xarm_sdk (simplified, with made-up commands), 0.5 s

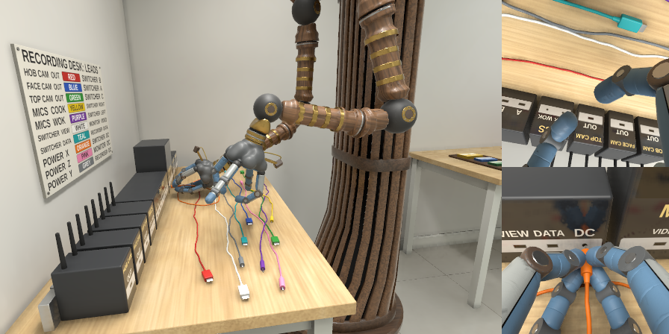R 693 -90 48, 92 -3 -38, -29 -70 -65, 8, tips 0 -13 180, 15 -1 180, 1 14 180, -13 0 179. L 501 328 130, 42 0 -91, -78 50 -37, 33, tips 0 26 163, 146 0 158, 0 -26 163, -144 0 159. Base. Camera 556 1164 436, -14 -96 -25, -99 15 -3
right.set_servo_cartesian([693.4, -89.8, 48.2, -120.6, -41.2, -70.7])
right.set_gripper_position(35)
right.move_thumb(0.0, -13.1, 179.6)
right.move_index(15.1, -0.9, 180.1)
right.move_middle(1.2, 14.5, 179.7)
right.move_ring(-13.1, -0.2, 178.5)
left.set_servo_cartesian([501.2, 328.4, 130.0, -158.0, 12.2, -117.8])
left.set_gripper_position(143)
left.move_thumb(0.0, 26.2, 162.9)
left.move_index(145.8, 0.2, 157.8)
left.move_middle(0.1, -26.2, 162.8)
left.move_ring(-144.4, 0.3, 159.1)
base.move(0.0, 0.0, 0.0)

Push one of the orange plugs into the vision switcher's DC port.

right.set_servo_cartesian([699.6, -88.3, 43.5, -120.5, -40.7, -70.3])
right.set_gripper_position(0)
right.move_thumb(0.0, -0.7, 172.6)
right.move_index(-2.8, -0.4, 169.8)
right.move_middle(0.3, -3.0, 170.0)
right.move_ring(1.0, 0.0, 170.1)
left.set_servo_cartesian([501.3, 328.3, 129.9, -158.0, 12.2, -117.8])
left.set_gripper_position(144)
left.move_thumb(0.0, 26.9, 162.9)
left.move_index(145.3, 0.3, 158.6)
left.move_middle(0.1, -25.9, 162.7)
left.move_ring(-146.2, 0.3, 157.8)
